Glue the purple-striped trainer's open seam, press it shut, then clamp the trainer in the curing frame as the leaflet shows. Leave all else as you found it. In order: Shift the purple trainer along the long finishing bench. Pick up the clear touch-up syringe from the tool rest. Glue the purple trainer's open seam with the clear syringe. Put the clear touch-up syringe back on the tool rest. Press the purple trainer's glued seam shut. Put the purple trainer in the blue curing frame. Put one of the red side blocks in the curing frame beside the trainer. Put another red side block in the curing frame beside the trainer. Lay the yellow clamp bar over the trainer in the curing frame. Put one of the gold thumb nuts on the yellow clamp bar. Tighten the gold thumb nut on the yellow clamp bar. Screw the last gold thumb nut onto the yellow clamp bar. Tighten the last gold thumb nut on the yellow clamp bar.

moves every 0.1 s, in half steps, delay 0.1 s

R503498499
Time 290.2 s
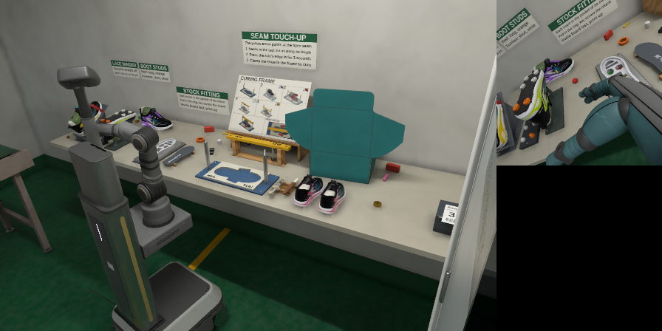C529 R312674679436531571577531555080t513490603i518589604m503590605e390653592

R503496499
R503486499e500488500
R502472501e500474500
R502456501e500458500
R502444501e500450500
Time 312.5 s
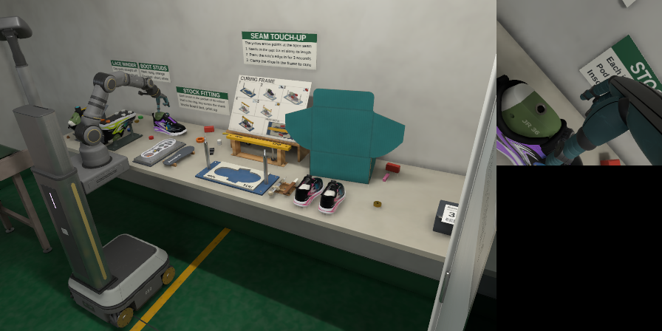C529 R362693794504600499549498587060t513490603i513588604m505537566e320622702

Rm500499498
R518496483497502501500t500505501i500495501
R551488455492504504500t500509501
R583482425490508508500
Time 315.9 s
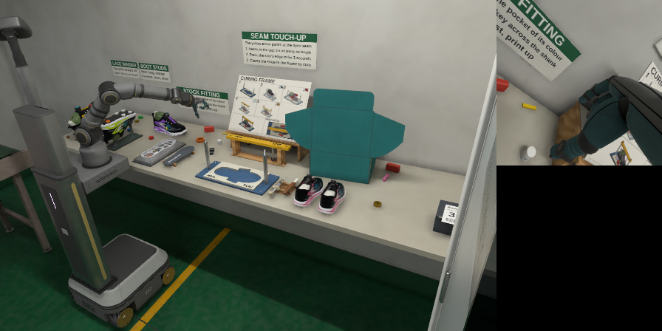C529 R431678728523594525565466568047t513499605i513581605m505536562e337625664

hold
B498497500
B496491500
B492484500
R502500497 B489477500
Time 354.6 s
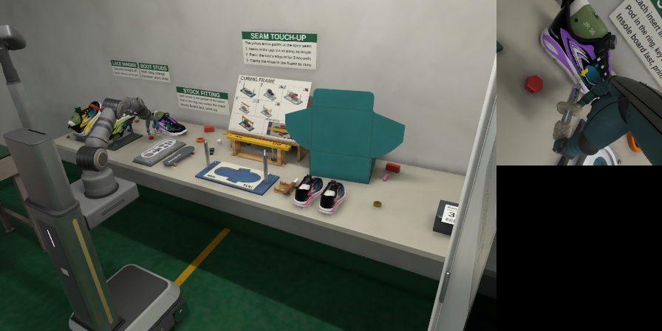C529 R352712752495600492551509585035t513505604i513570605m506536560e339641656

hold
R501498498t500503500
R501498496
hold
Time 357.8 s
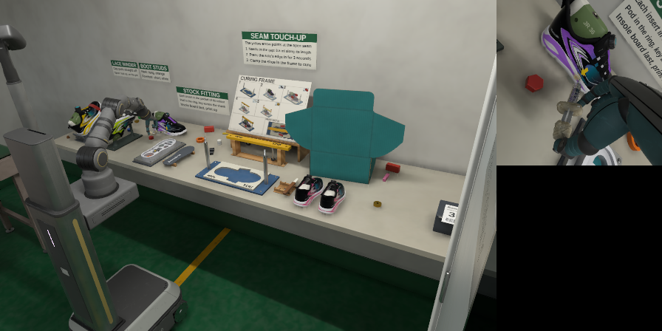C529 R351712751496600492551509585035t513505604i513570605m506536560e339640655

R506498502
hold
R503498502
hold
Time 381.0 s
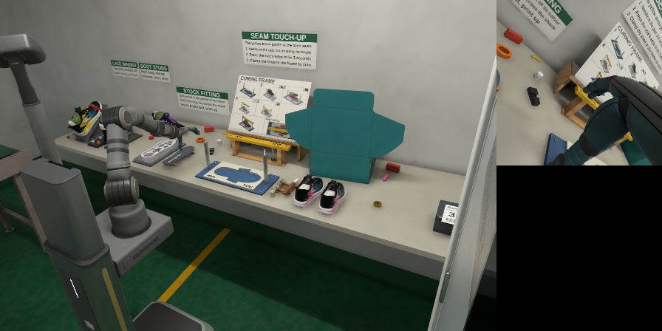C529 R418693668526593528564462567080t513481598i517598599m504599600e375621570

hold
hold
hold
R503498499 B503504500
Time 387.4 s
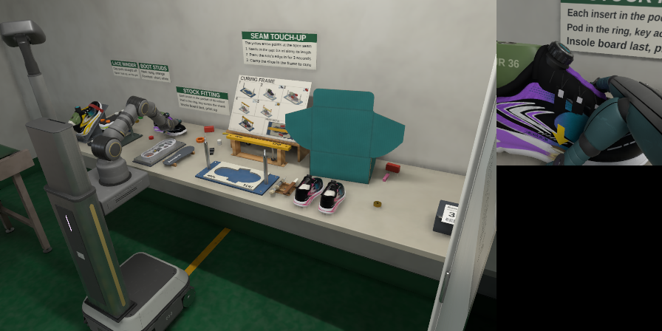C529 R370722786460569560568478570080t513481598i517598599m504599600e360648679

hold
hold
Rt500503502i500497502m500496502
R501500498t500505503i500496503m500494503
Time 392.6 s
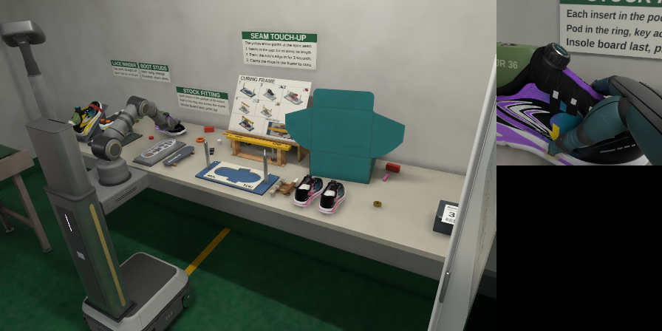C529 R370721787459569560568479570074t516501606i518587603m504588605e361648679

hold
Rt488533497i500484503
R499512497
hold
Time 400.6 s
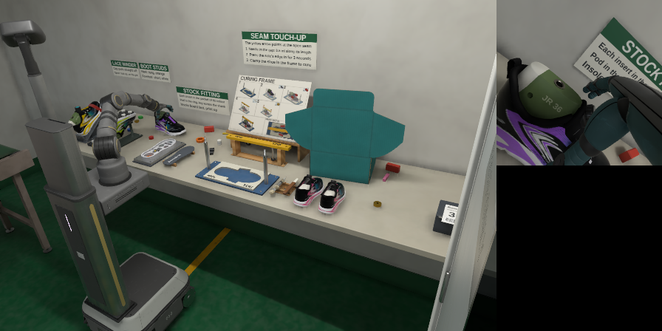C529 R361705791505596529560474576080t513481598i518598599m504599600e328644683

R507530519
R507540522t500504502i500494503
R505536518i500496503m500495503
R502530511i500497502
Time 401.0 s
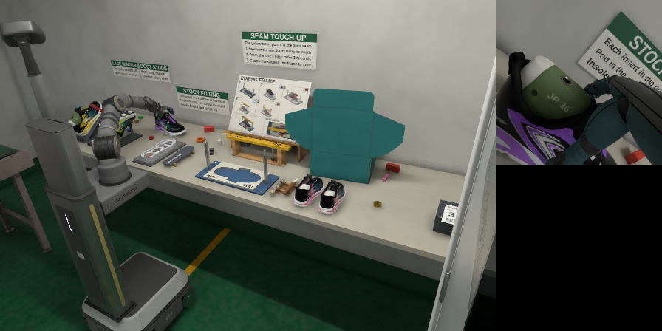C529 R362709794504596529560475576080t513485600i518592602m504593603e329648686

R502526508t500501501i500497502
R504516505t500502502
R503508502t500504502
Rt500503501i500497501m500498500
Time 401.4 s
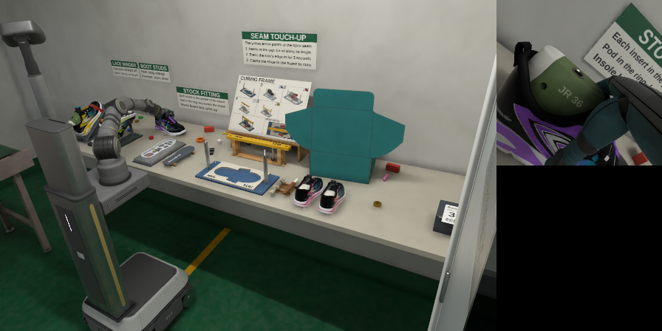C529 R362713796504596529560475576080t513486602i518589604m504590605e330652687

Rt500502501i500499500m500499500
Rt500501501i500501500
Rm500501500
Rt500504502i500492501m500495500
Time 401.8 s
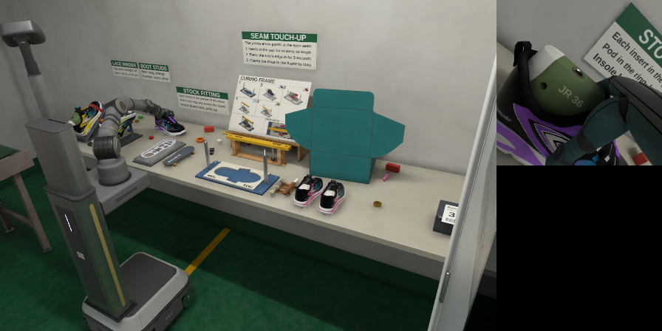C529 R362713796505596529560474576080t513489603i518589604m504589605e330652688

Rt500504501i500496501
Rt500504501
Rt500505501i500497500m500495500
Ri500495500m500495500
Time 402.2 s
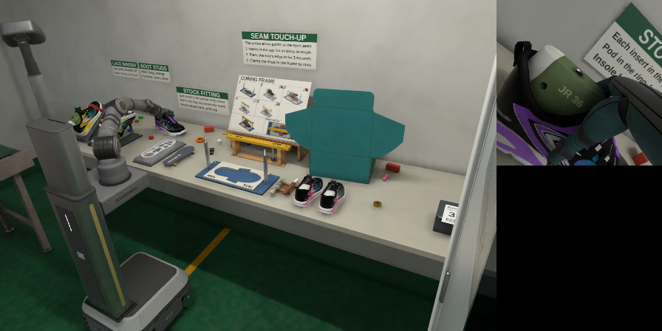C529 R362713796505596529560474576079t513493604i518585605m504584605e330652688

Ri500495500m500495500
Rt500503500i500496500m500495500
Ri500495500m500495500
Ri500495500m500495500
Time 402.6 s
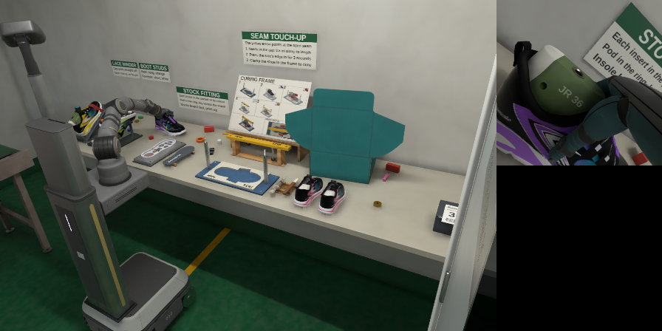C529 R362713796505596529560474576068t513497605i518578605m504578605e330652688

Rt500496499i500495500m500495500
Ri500495500m500495500
Ri500495500m500495500
Ri500499500m500495500
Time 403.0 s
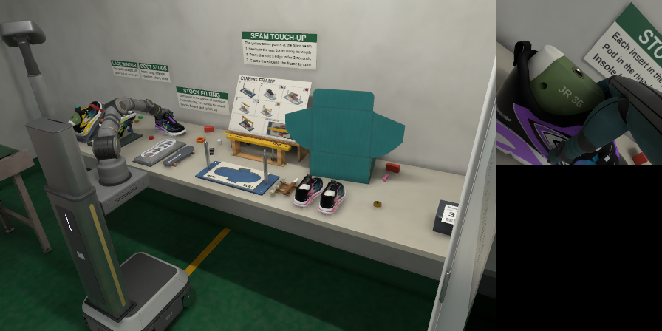C529 R362713796505596529560474576066t513494604i518572605m504572605e330652688

Rm500495500
Ri500501500m500495500
Rt500510502i500494500m500498500
Rt500524502i500486499m500494498
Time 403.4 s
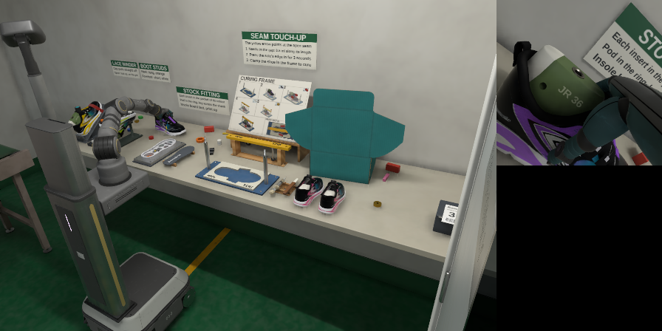C529 R362713796505596529560474576065t513493604i518573605m504569606e330652688

Rt501537499i499477496m500489497
Rt502538497i499476495m500488497
Rt502537496i499475495m500487497
R503496499
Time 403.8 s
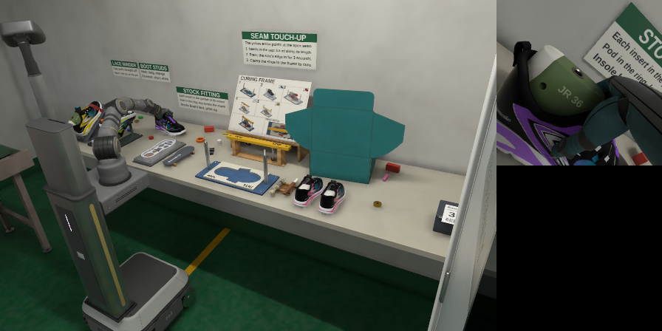C529 R362713796504596528560475576056t512500606i517570605m504568605e330652688

R501488498i500475495
R501474498
R501456498
R501440498
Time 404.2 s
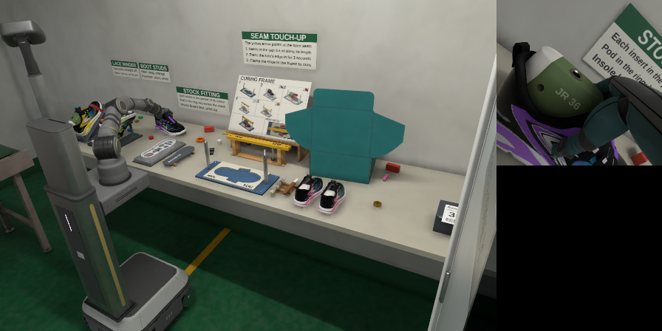C529 R362712796504596528560475576055t512500606i517569605m504567605e330652687

R502430501503500499500
R501438498
R501454498
hold
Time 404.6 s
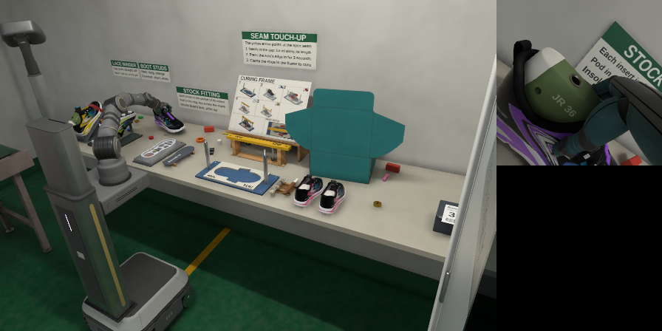C529 R362703796504596529560474576052t512502606i517567605m504565605e331648686

hold
hold
hold
hold
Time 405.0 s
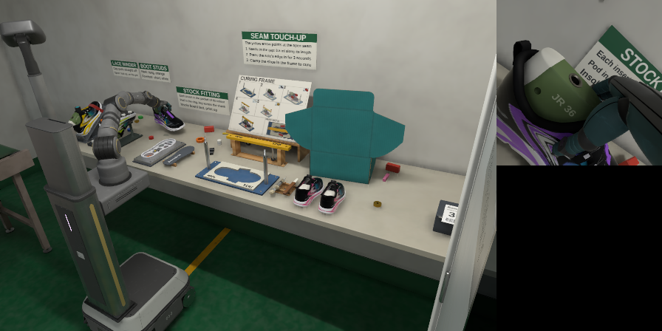C529 R362701796504596529560474576052t512502606i517567605m504565605e331647685

hold
R501492496
hold
hold
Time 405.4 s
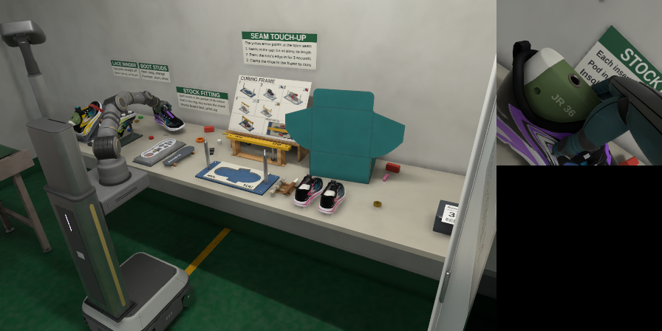C529 R363701796504596529560474576052t512502606i517567605m504565605e331647685

hold
hold
hold
Rt504535496i500478495
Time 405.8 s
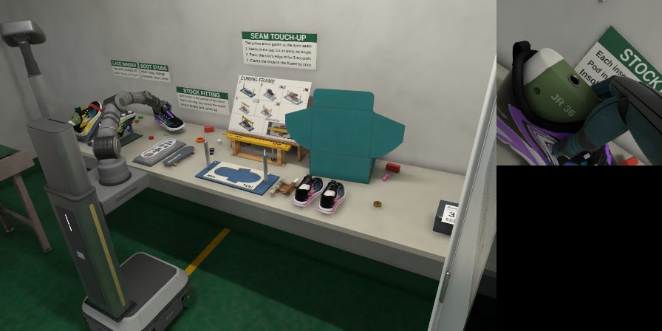C529 R362701796504596529560474576052t512502606i517567605m504565605e331647685

hold
hold
hold
hold
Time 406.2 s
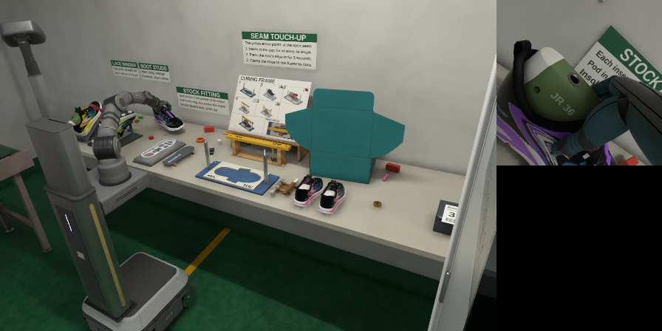C529 R362701796504596529560474576052t513502606i517567605m504565605e331647685

hold
R499450497502500497500
R499404497505500496500t502535496m499492498
R499362497506498494500
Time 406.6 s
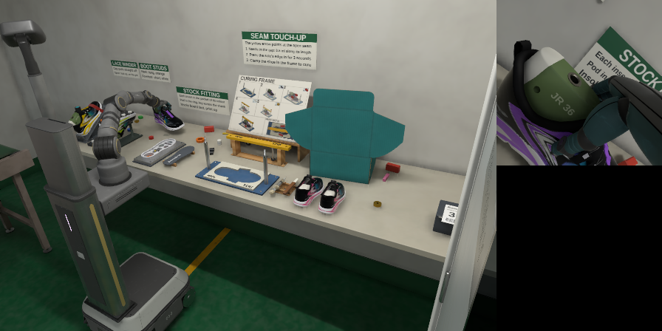C529 R362698796505595529560474576052t513502606i517567605m504565605e331646685

R502352494506498494500
R503350492506498494500
R507354486509498494500
R522364467509496494500
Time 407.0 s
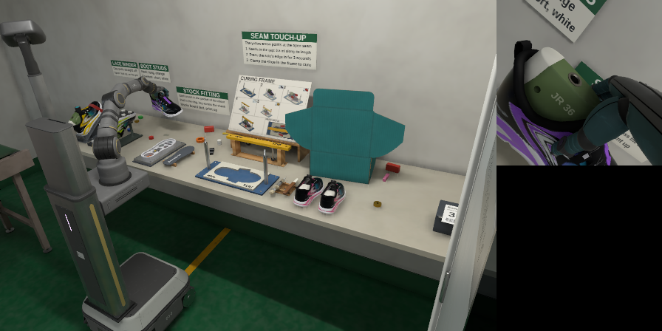C529 R362675795508594533558469575052t513502606i517567605m503565605e332640682

R540382443509496494500t501534496
R558414416506496494500
R571446396506498494500
R579474384505498496500
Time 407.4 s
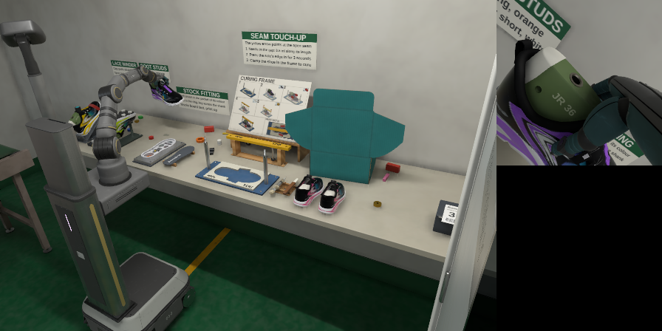C529 R367659789510592537556464575052t513502606i517567605m503565605e334630673

R582488379505498496500
R584494380504498498500
R582496379502498497500
R583496382502498497500
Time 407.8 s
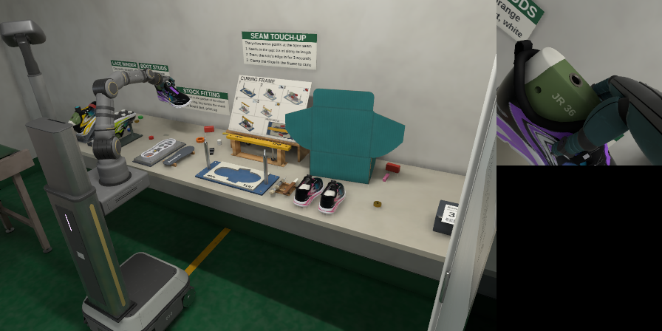C529 R382656768512591540554460574052t513502606i517567605m503565605e336617657

R584496380502498497500t500534496m501492498
R583494382
R584494380501498498500
R583494382
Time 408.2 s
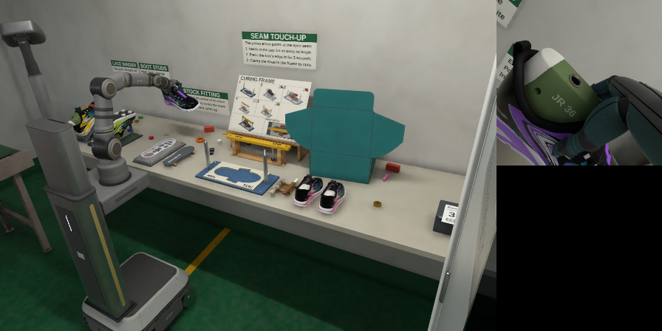C529 R395656748512590542552458574052t511502606i517567605m504565605e340612642

R586494382498496499500
R586496382
R586496382
R586496382498498499500
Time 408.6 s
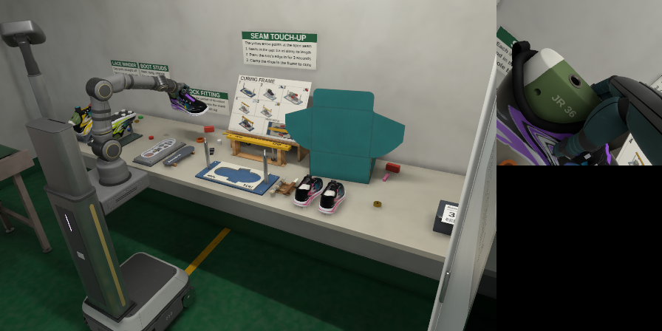C529 R409656729512590541551459576052t511502606i517567605m504565605e340610633

R583494382
R583494382497498501500
R583496382494498501500t503534496i500479495
R584496383494498501500
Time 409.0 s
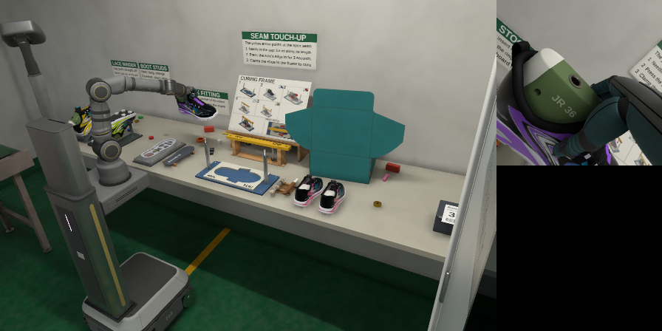C529 R422656710512591541550459576052t511502606i517567605m504565605e340610630

R583496385494498501500
R583496385494498501500
R582496384493498503500
R583496382493498503500t504534496
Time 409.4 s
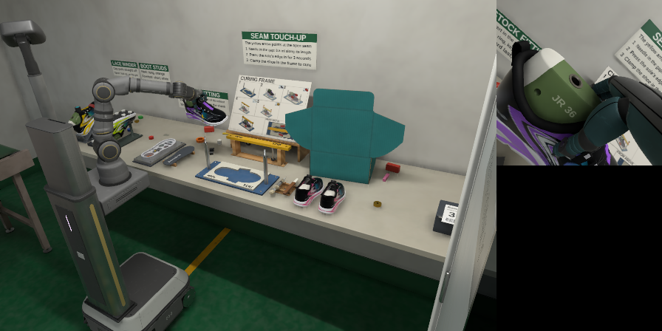C529 R436656691510592538549462578052t511502606i517567605m504565605e345611631

R584496383492498504500
R583496385491498503500
R583496385491498503500
R583496385491498503500
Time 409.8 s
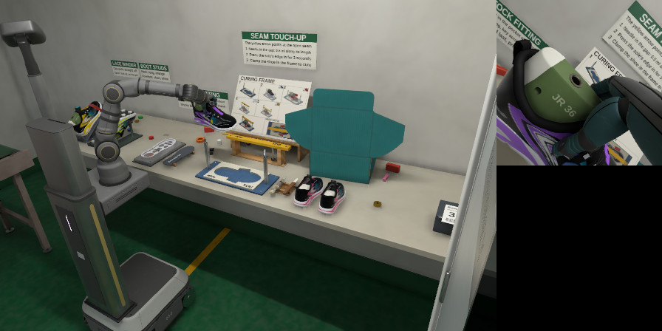C529 R448656674508594535549466580052t512502606i517567605m504565605e356614633

R583498385491498503500
R582508387488498504500
R578522393488498504500
R565554409485498504500
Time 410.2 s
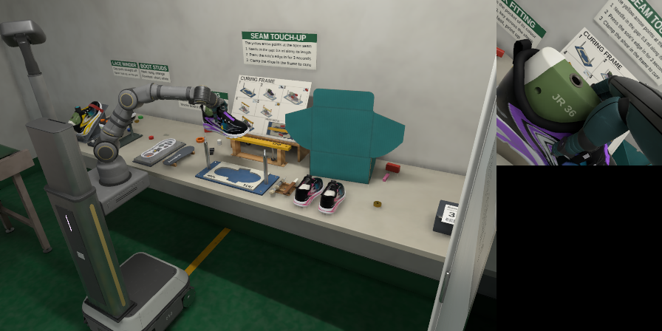C529 R463657653505596528549473583052t513502606i517567605m504565605e372622631

R552584429485496504500
R533612457484496506500
R518626481485498504500
R505628496487498506500
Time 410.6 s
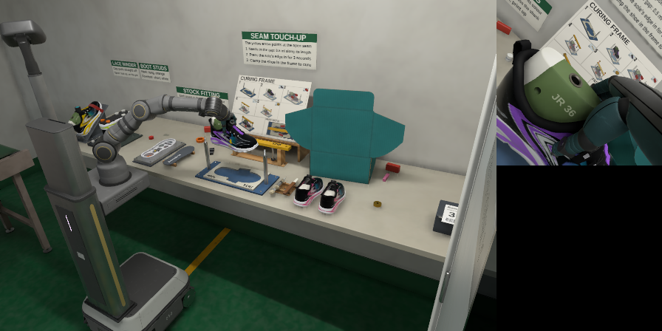C529 R471671641501598520548482586052t513502606i517567605m504565605e384634626

R499622502488498504500
R499606502488498504500
R499588502
R499564502493500503500
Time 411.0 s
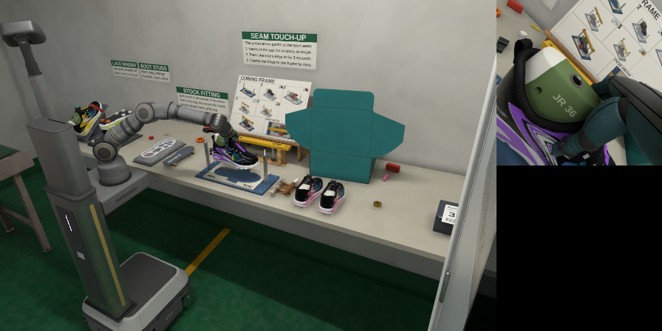C529 R472692640498599514547489587051t513502606i517567605m504565605e387638627

R499544502494500501500
R499522502
R499508502
Rt503533496m499492499
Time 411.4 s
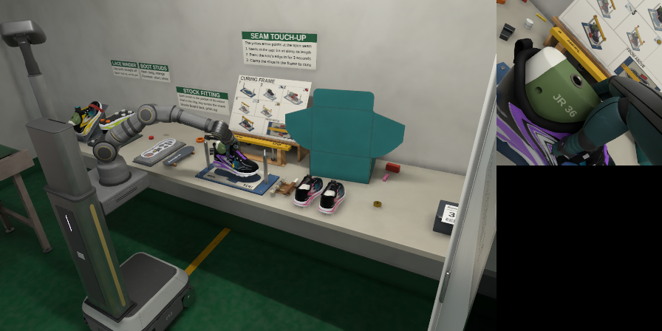C529 R472700640497599511547492588051t513502606i517567605m504565605e389640628

hold
hold
hold
hold
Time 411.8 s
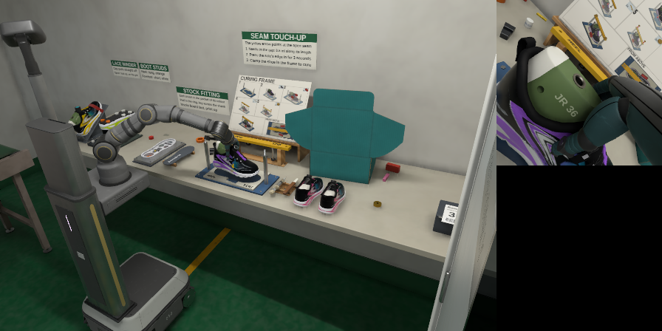C529 R472700640497599511547492588052t513502606i517567605m503565606e389640628

R497494501
R496494502
hold
hold
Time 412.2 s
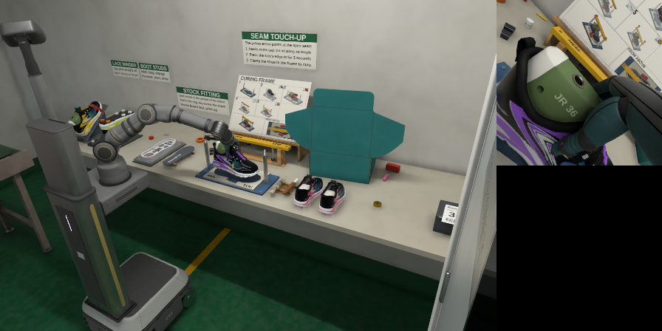C529 R471700641497599511547492588051t513502606i517567605m503565606e388640628

hold
hold
R500504500498498496500
R498514499497498493500
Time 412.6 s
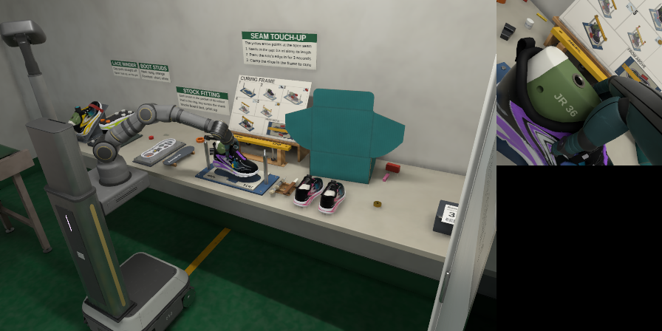C529 R471700641497599511547492588051t513502606i517567605m503565606e388639629

R497522501495498489500
R497522501495498489500t501533496
R497520501496500492500
R498516499497500493500
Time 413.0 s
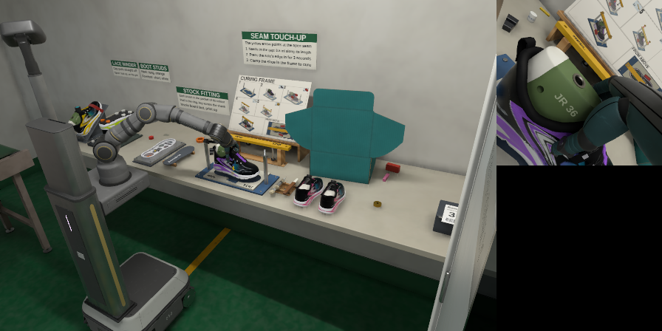C529 R471704641502600508546492589051t513502606i517567605m503565606e388639629

R500512500498500496500
R500510500
R500508500
R500508500
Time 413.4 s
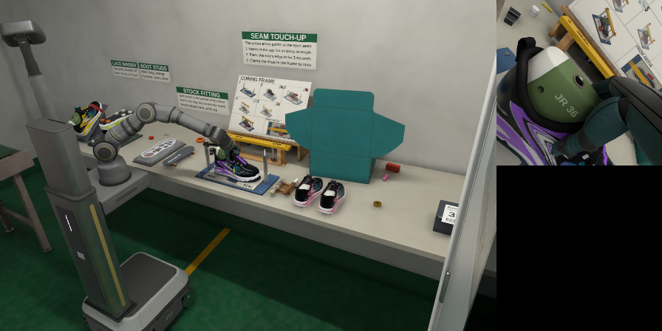C529 R471707640504600507546492589051t513502606i517567605m503565606e388638629

R497506501
R497506501
hold
hold
